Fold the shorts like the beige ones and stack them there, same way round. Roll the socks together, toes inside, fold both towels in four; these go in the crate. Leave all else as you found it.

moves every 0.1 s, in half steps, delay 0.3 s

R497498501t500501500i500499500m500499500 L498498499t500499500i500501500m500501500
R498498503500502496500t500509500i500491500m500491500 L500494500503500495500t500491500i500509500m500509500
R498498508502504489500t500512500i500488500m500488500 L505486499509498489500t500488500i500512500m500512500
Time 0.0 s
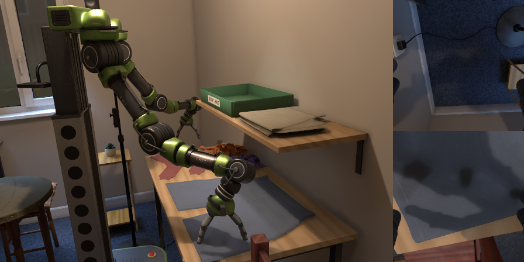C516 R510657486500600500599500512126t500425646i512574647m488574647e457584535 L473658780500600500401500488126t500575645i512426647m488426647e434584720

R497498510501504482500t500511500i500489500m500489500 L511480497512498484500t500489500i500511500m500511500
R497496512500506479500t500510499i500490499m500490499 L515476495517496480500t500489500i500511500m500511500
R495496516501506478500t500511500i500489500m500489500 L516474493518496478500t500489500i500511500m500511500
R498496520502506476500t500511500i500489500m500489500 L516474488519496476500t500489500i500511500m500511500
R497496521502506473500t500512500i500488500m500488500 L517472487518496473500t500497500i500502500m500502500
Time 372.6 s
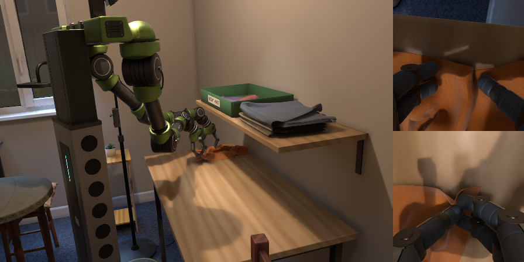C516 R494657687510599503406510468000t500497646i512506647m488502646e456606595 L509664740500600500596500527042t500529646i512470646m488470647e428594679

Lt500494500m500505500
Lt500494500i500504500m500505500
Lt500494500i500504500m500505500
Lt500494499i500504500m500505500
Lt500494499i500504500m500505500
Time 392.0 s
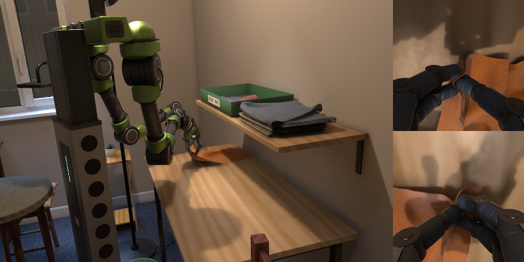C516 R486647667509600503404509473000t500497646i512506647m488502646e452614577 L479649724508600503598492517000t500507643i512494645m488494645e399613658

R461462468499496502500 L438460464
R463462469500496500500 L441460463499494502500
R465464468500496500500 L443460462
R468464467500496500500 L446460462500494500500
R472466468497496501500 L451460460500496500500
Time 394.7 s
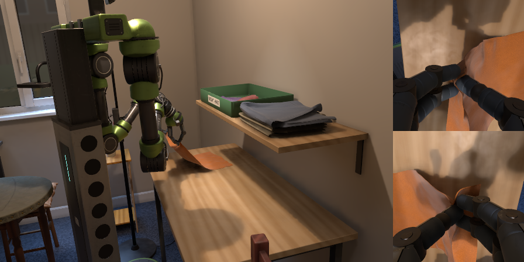C516 R468621644509600503408510463000t500497646i512506647m488502646e448615563 L447621696510599503596490527000t500507643i512494645m488494645e378616635

R501438498e500446507 L499438497e504448505
R501442498e500448504 L499442497e502448504
R499448497e500448500 L499448497e500448500
R499448497e500448500 L499448497e500448500
R499448497e500448500 L499448497e500448500
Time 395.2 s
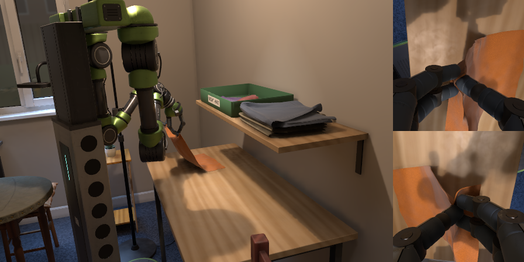C516 R468609644509600503408510463000t500497646i512506647m488502646e448604564 L447609696510599503596490527000t500507643i512494645m488494645e378605636

R499448497e500448500 L499448497e500448500
R498446499e499448502 L498446499e502448501
R498448499e500448500 L498448499e500448500
R499448497e499448502 L498446499e502448501
R499450497e500448500 L499450497e500448500
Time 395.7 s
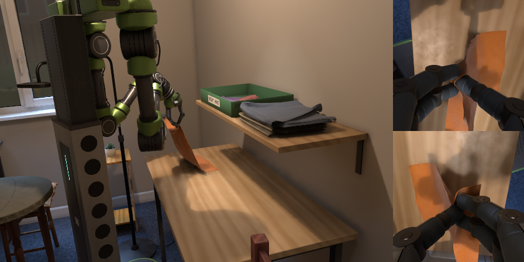C516 R468598644509600503408510463000t500497646i512506647m488502646e448593564 L447598696510599503596490527000t500507643i512494645m488494645e378594636

R499448497e500448500 L499448497e500448500
R499448497e500448500 L499448497e500448500
R499446497e499448502 L499446497e502448501
R499448497e500448500 L499448497e502448501
R499448497e499448502 L499446497e502448501
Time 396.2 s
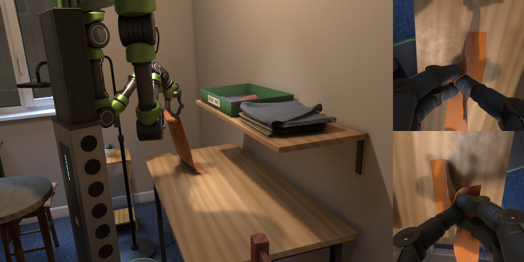C516 R468587644509600503408510463000t500497646i512506647m488502646e448582564 L447586696510599503596490527000t500507643i512494645m488494645e378583636

R499448497e500448500 L499448497e500448500
R499448497e500448500 L499448497e500448500
R499448497e500448500 L499448497e500448500
R499450497e500448500 L499450497e500448500
R499456497e500450496 L499456497e498448496
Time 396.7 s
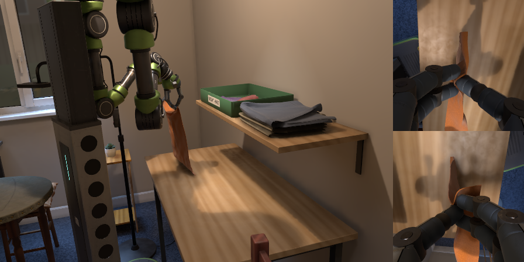C516 R468575644509600503408510463000t500497646i512506647m488502646e448571564 L447575696510599503596490527000t500507643i512494645m488494645e378572636

R499466497e500456493 L499466497e494454494
R499478497e500470496 L499478497e496470495
hold
hold
R498498499
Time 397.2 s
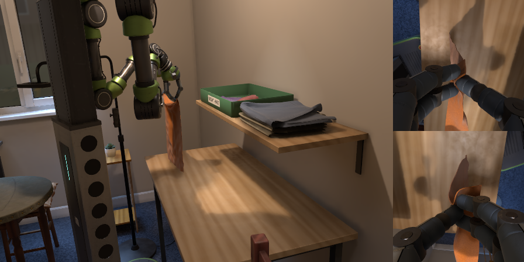C516 R468566644509600503408510463000t500497646i512506647m488502646e448560563 L447566696510599503596490527000t500507643i512494645m488494645e378561636

hold
hold
R498498496
hold
hold
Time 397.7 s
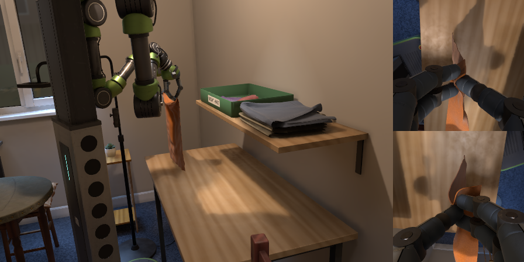C516 R468566644509600503408510463000t500497646i512506647m488502646e448558563 L447566696510599503596490527000t500507643i512494645m488494645e378559635

hold
hold
hold
hold
hold
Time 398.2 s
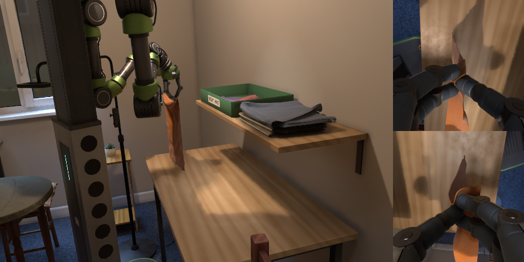C516 R468566644509600503408510463000t500497646i512506647m488502646e448558563 L447566696510599503596490527000t500507643i512494645m488494645e378559635

hold
hold
hold
hold
hold
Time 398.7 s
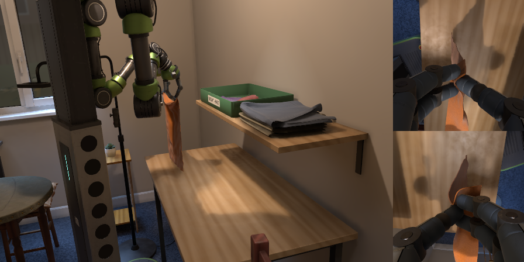C516 R468566644509600503408510463000t500497646i512506647m488502646e448558563 L447566696510599503596490527000t500507643i512494645m488494645e378559635

hold
hold
hold
hold
hold
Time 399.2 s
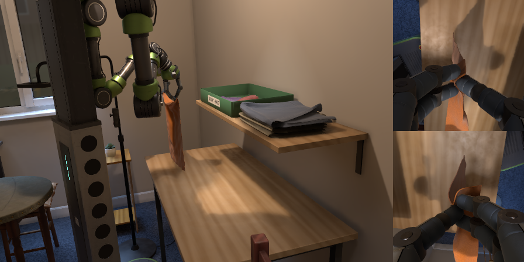C516 R468566644509600503408510463000t500497646i512506647m488502646e448558563 L447566696510599503596490527000t500507643i512494645m488494645e378559635

hold
hold
hold
hold
hold
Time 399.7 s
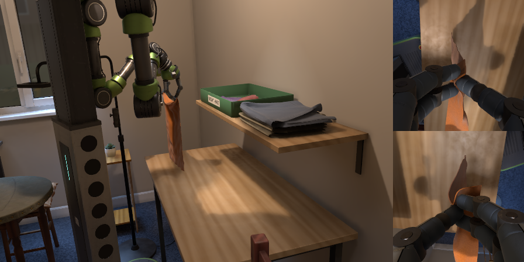C516 R468566644509600503408510463000t500497646i512506647m488502646e448558563 L447565696510599503596490527000t500507643i512494645m488494645e378559635

hold
B499499500
B493493500
B484483500
B475473500
B468465499
B462459499
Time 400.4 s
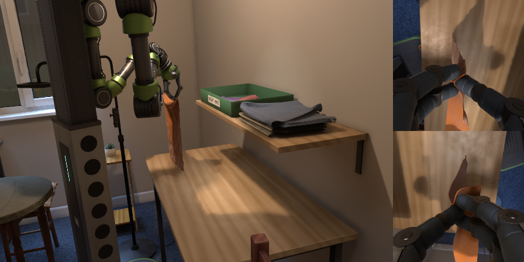C516 R468566643509600503408510463000t500497646i512506647m488502646e447558562 L447566696510599502596490527000t500507643i512494645m488494645e377559634

B458455499
B456454499
B457455499
B461459500
B467464500
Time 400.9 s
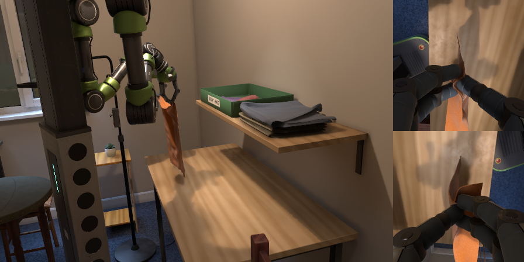C516 R466565616510600503408510463000t500497646i512506647m488502646e445558535 L445565668510599503596490527000t500507643i512494645m488494645e375559608

B473471500
B481480499
B490490500
hold
hold
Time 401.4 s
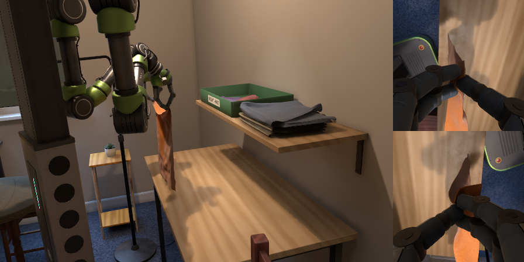C516 R463565587510599503407510463000t500497646i512506647m488502646e442558507 L442565640510599503596490527000t500507643i512494645m488494645e373559580

hold
hold
hold
hold
hold
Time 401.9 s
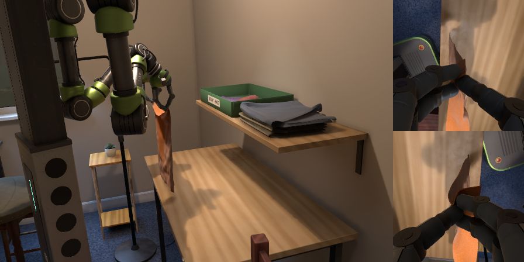C516 R462566585509600503407510463000t500497646i512506647m488502646e442558504 L442566638510599502596490527000t500507643i512494645m488494645e372559576

hold
hold
hold
hold
hold
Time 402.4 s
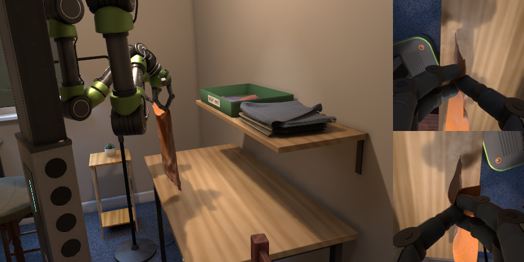C516 R462565584510600503407510463000t500497646i512506647m488502646e442558504 L442565636510599503596490527000t500507643i512494645m488494645e372559576

hold
hold
hold
hold
hold
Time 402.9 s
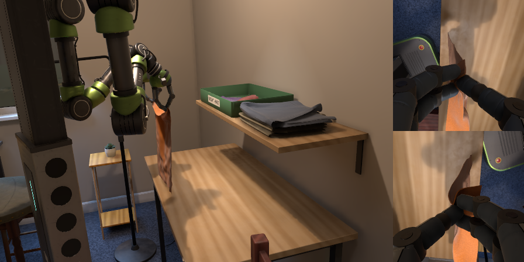C516 R462566585509600503407510463000t500497646i512506647m488502646e442558504 L442565637510599503596490527000t500507643i512494645m488494645e372559576

hold
hold
hold
hold
hold
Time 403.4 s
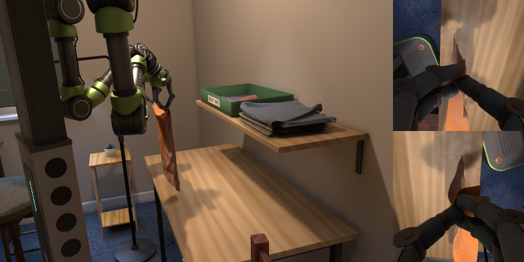C516 R463566585509600503407510463000t500497646i512506647m488502646e442558504 L442566637510599503596490527000t500507643i512494645m488494645e372559576

hold
hold
hold
hold
hold
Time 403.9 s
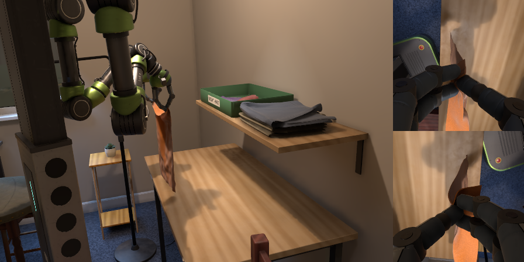C516 R462566585509600503407510463000t500497646i512506647m488502646e442558504 L442565637510599503596490527000t500507643i512494645m488494645e372559576

hold
hold
hold
hold
hold
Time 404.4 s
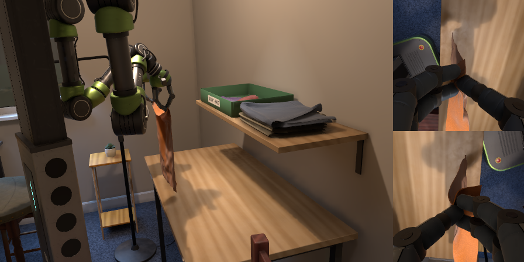C516 R462566585509600503407510463000t500497646i512506647m488502646e442558504 L442565637510599503596490527000t500507643i512494645m488494645e372559576

hold
hold
hold
hold
hold
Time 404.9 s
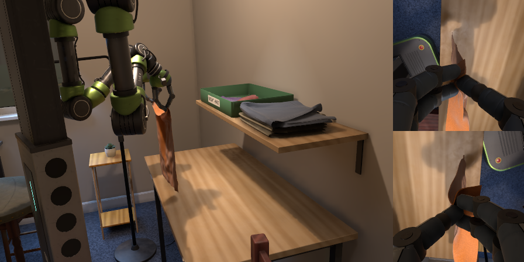C516 R462566585509600503407510463000t500497646i512506647m488502646e442558504 L442565637510599503596490527000t500507643i512494645m488494645e372559576

hold
hold
hold
hold
R506506501501500498500 L504506500501500498500
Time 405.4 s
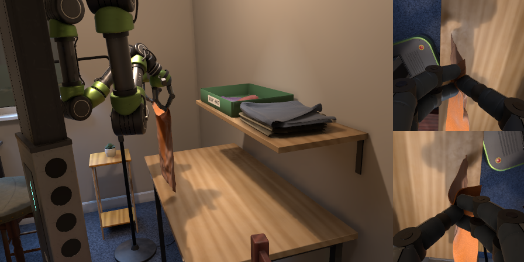C516 R462566585509600503407510463000t500497646i512506647m488502646e442558504 L442565637510599503596490527000t500507643i512494645m488494645e372559576

R514512504 L512512503
R520518505500500496500 L520518505502498497500
R525520508501500494500 L525520508503498495500
R529520510 L529520510501498494500
R531520511504500493500 L531520511502500492500
R535520511502500492500 L535520511502500492500
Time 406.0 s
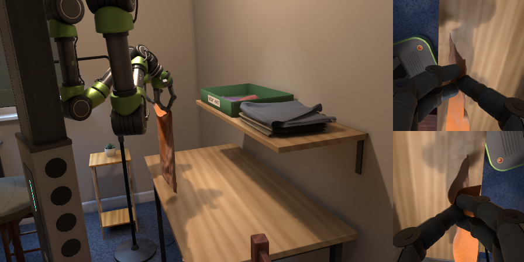C516 R464567585510599503408511463000t500497646i512506647m488502646e442558503 L444567638511599503596489527000t500507643i512494645m488494645e372559576

R539520513503500490500 L537518512503500490500
R540520514503500490500 L539520513503500490500
R540522514503500490500 L539522513502500492500
R539524513502500492500 L539524513502500492500
R537526512 L537526512
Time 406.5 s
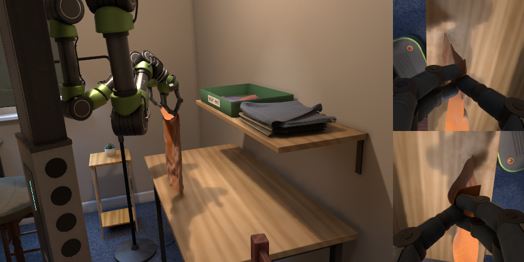C516 R472572588516599504408516464000t500497646i512506647m488502646e442558502 L451572641516599505595484527000t500507643i512494645m488494645e373559577

R535528511503500495500 L535528511501500494500
R533530510503500495500 L533530510503500495500
R531532511503500495500 L531530511503500495500
R529532510501498494500 L529530510503500495500
R525530508 L525530508501500494500
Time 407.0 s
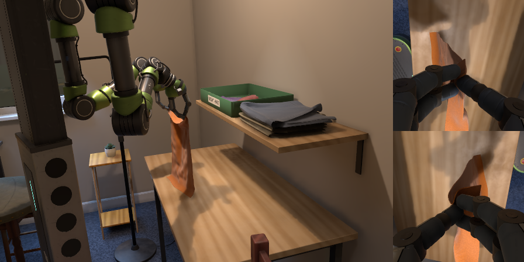C516 R480577592520598506409521464000t500497646i512506647m488502646e443558503 L460578644520598506594479527000t500507643i512494645m488494645e375559579

R524528507501500494500 L524528507
R520526505 L519526507500500496500
R516524505502500497500 L516522505502500497500
R511516502 L510516503
hold
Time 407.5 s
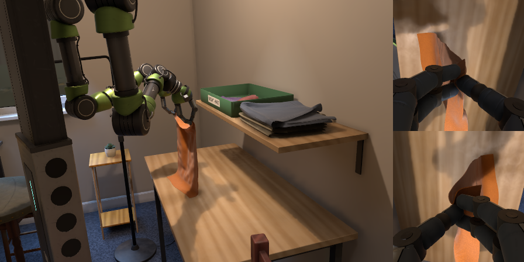C516 R487584594524597507410525464000t500497645i512506647m488502646e444558502 L466584647524597507593475527000t500507643i512494645m488494645e376559581

hold
hold
hold
hold
L499498497
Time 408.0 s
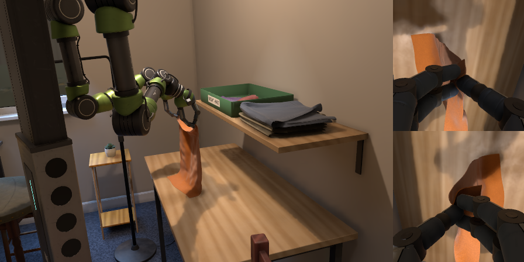C516 R489588595525596507411526464000t500497645i512506647m488502646e444558502 L468588648525596508593473527000t500507643i512494645m488494645e377559581

hold
hold
hold
hold
hold
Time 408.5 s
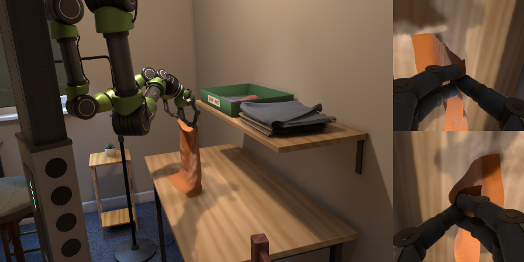C516 R489588595525596507411526464000t500497645i512506647m488502646e444558502 L468588648525596508593473527000t500507643i512494645m488494645e377559581

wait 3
R506506501500500496500 L504506500500500496500
R511514504502498492500 L511514502502498492500
R519522507503498490500 L516522505502498489500
R522526506503498488500 L519526504503498488500
R526530506503498488500 L520530505503498488500
R527530509504498486500 L522532506504496486500
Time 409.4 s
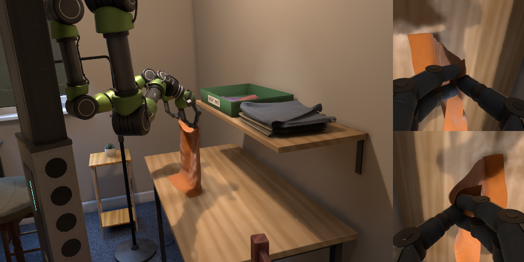C516 R491589596528596508412529463000t500497645i512506647m488502646e444558502 L470589648528596508592471527000t500507643i512494645m488494645e376559581

R529532510504496486500 L524534507505496484500
R529534510505496484500 L525536508505496484500
R531538511503496483500 L527538509504498481500
R533538510504498481500 L529538510504498481500
R534538513505496480500 L529540510503496479500
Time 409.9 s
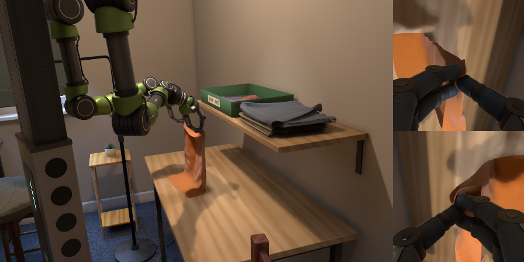C516 R497596598537592511415538463000t500497645i512506647m488502646e444558501 L475596650537592511588461528000t500507643i512494645m488494645e376559580

R536540514506496478500 L529540510504496477500
R536540514506496478500 L529542510504496477500
R534540513504496477500 L528540512504496477500
R534540513503496479500 L528540512504496477500
R534540513503498479500 L528540512505496480500
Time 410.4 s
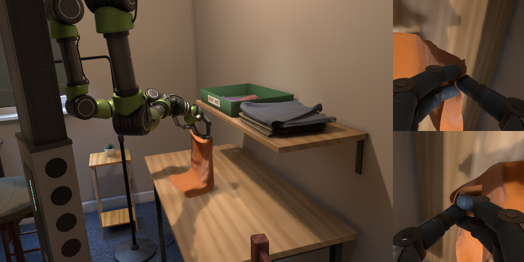C516 R505604601549586514423551462000t500497645i512506647m488502646e444558502 L482605652550585514580448529000t500507643i512494645m488494645e376559581

R534538513505498484500 L528538512504498486500
R532536512503498490500 L528536512502498492500
R531534511 L528532512
R530532513501500498500 L526530511
R526532511 L524528510
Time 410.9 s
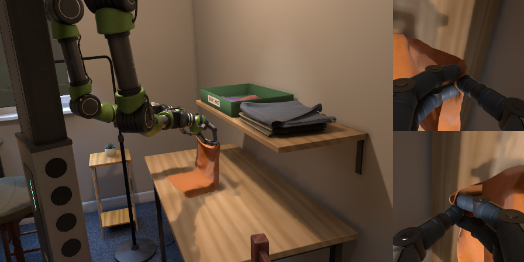C516 R513613605561577517432562462000t500497645i512507647m488502646e446558507 L488613655561577518572436529000t500507643i512494645m488494645e379559584

R524528510 L524526510
R521526508 L521524508
R518522508 L519518507
R512514503 L511512504
R506506501
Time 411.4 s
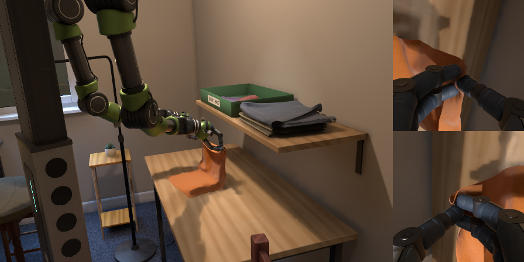C516 R519620608562576518433564462000t500497645i512507647m488502646e449556514 L494620658562576518571436529000t500507643i512494645m488494645e386558589

hold
hold
hold
R499498497 L499498497
hold
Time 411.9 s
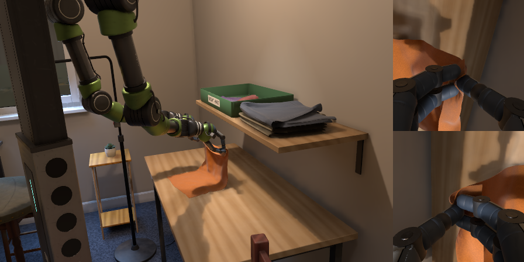C516 R521623609562576518433563462000t500497645i512507647m488502646e450555517 L496623659562577518571436529000t500507643i512494645m488494645e389557592

hold
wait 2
R489500491497500505500 L489500491499500506500
R479502488496500511500 L478502487498500511500
R469506482495500516500 L469506482495500516500
R464508482496500519500 L465508480493500519500
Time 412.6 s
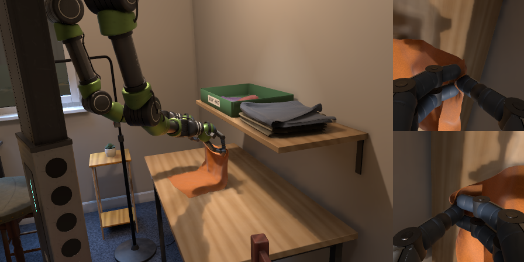C516 R521623609562577518432563462000t500497645i512507647m488502646e450555517 L496623659562577518571436529000t500507643i512494645m488494645e389557592

R461510480494500522500 L464510479494500522500
R459514479493500524500 L460514477493500524500
R460516477494500526500 L458518478493500524500
R459520476494500526500 L458520478492500525500
R459526476492500525500 L458526478494500526500
